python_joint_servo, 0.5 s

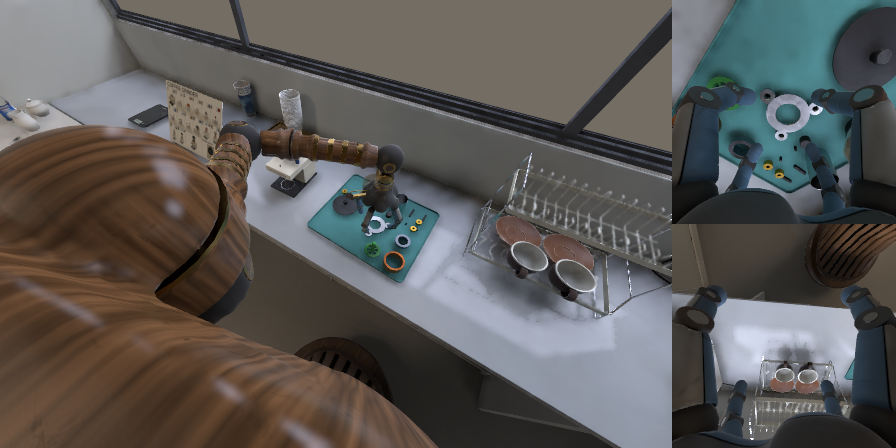R joints 102 97 -63 135 115 -104 -15, 365 -470 1302, 0 0 -100, 61 79 0, 195, tips 0 -110 179, 109 0 179, 0 109 179, -109 0 179. L joints 53 76 -101 112 73 -85 -28, 606 214 953, 0 0 -100, 1 100 0, 109, tips 0 64 179, 65 0 178, 0 -64 179, -64 0 179. Torso joints 422. Base. Camera 94 40 1656, 47 33 -82, 57 -82 0
right.servo_j([1.784, 1.691, -1.096, 2.356, 2.001, -1.808, -0.265])
right.gripper.move(0.195)
right.move_thumb(0.000, -0.110, 0.179)
right.move_index(0.109, 0.000, 0.179)
right.move_middle(0.000, 0.109, 0.179)
right.move_ring(-0.109, 0.000, 0.179)
left.servo_j([0.917, 1.326, -1.767, 1.962, 1.267, -1.485, -0.497])
left.gripper.move(0.109)
left.move_thumb(0.000, 0.064, 0.179)
left.move_index(0.065, 0.000, 0.178)
left.move_middle(0.000, -0.064, 0.179)
left.move_ring(-0.064, 0.000, 0.179)
torso.move(0.422)
base.move(0.000, 0.000, 0.000)

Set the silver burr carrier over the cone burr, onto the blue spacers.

left.servo_j([0.916, 1.307, -1.787, 1.948, 1.244, -1.471, -0.503])
left.move_ring(-0.065, 0.000, 0.179)
